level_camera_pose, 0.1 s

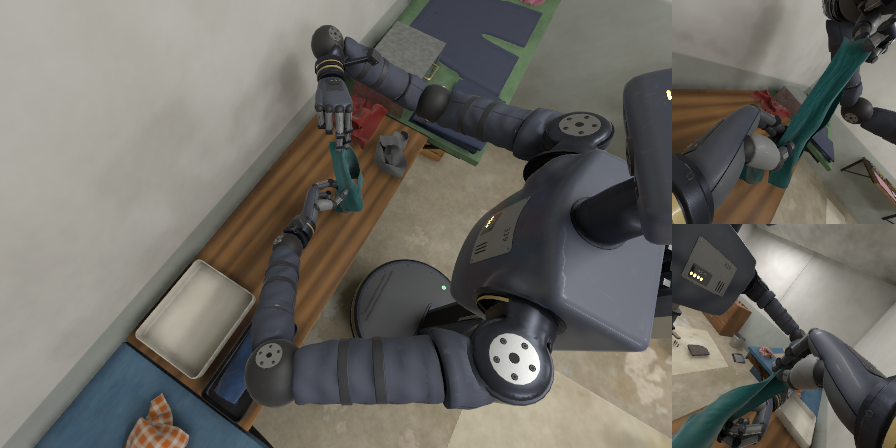R 49 547 414, 7 77 -64, 8 -64 -76, 0, tips 13 41 125, 25 45 124, 6 51 127, -10 43 56, -22 42 51. L 69 718 389, 91 17 38, 38 0 -92, 0, tips 21 -44 120, 23 -59 125, 6 -56 123, -10 -40 59, -21 -40 53. Base. Camera 876, 6 92 38, 100 -7 0
R512637354507577436508436424000t500500500i500500500m500500500r500500500l500500500 L517679347591517538538500408000t500500500i500500500m500500500r500500500l500500500 B500500500

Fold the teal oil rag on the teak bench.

R512636354507577436508436424000t504525490i496492496m499486492l501500500 L518683347591517537537500407000t495503501i499505499m500500501r500499499l500499499
